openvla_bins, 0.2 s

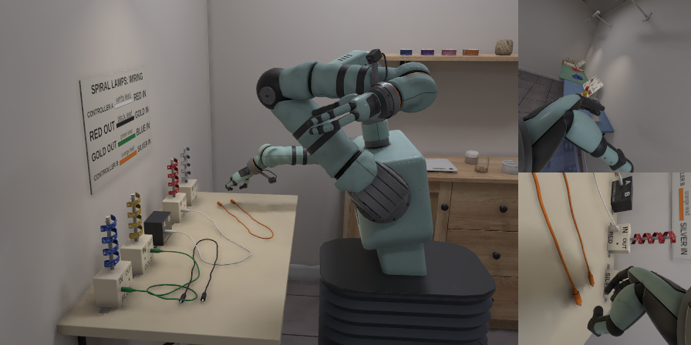R -91 65 1899, -26 60 76, -90 12 -41, 16, tips 15 20 91, 15 59 91, 5 37 62. L 98 -94 851, -94 25 23, 15 -32 94, 81, tips 13 10 103, 18 -89 104, 3 -89 105. Base. Camera 659, 0 -96 -28

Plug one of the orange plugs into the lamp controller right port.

122 138 134 128 128 128 50 128 128 128 128 128 128 128 128 128 128 128 128 128 128 128 255 128 128 128 128 128 128 128 128 128 128 128 128
